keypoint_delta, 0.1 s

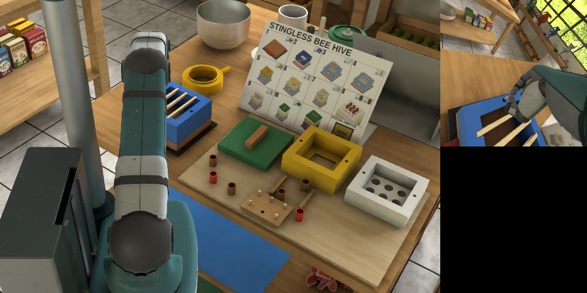R -165 923 1330, 0 100 0, -5 0 100, 0, tips 18 35 106, 19 54 108, 7 45 64. Base. Camera 1053, 2 66 75, 100 -4 0

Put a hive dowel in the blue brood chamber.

R503502501497500495497501495t501503498i500496498m500500500 B500500500
